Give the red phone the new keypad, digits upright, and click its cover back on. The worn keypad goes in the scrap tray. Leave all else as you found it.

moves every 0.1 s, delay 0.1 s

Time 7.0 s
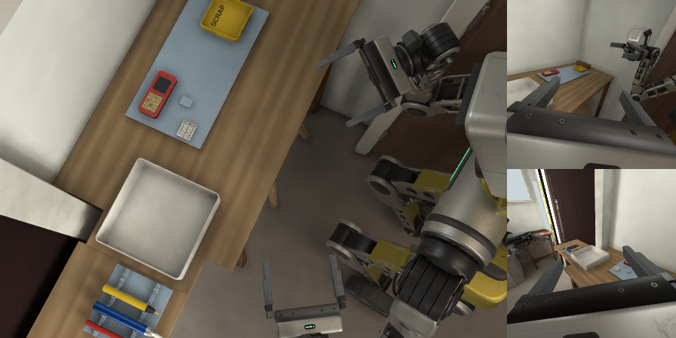C577 R539721337410507458457481588110e603788362 L523734264489507599599502510110e570789209

hold
R500498500 L500498500
R500491500e500491500 L500491500e500491500
R500483500e501483499 L500483500e501483501
R500477500e499477500 L500477500e499477500
R500474500e495474503 L500473500e496476497
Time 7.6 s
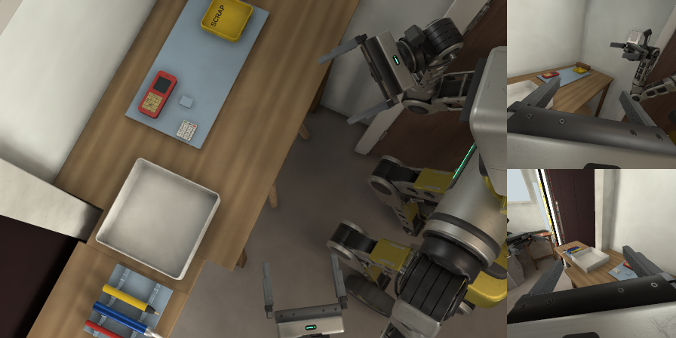C577 R539716337410507458457481588110e603784362 L523729264489507599599502511110e570785208

R500475500e495475503 L500474500e497477497
R500479500e499479500 L500480500e500480500
R500480500e500480499 L500481500e501481501
R500480500e501480499 L500481500e501480501
R500481500e503481499 L500481500e502480501
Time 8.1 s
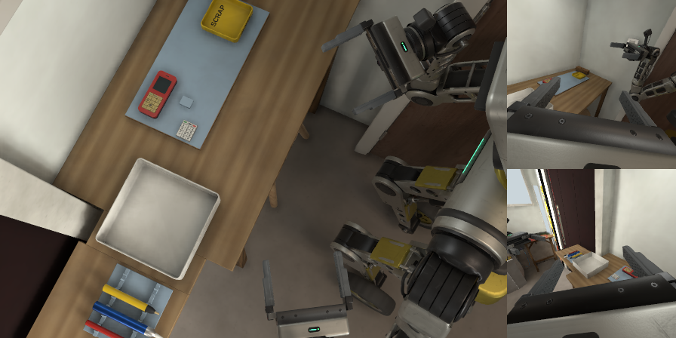C577 R539703337410507458457481588110e601772362 L522716264489507599599502511110e569773208

R500487500e508486497 L500487500e505483504
R500494500 L500494500e504491503
hold
hold
hold
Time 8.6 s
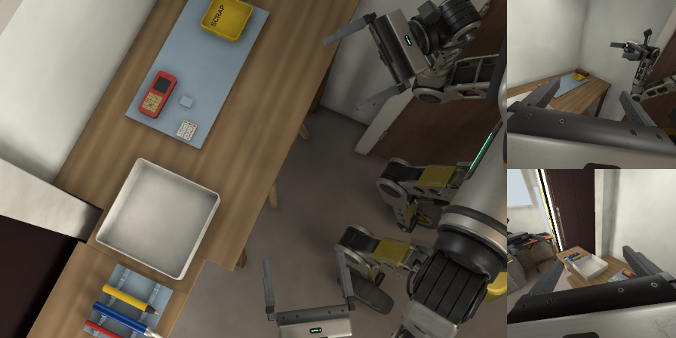C577 R539699337410507458457481588110e604766362 L522712264489507599599502510110e571766209

hold
B502500504
B507500515
B515500530
B522501546
R499501500 L499500500 B528502558
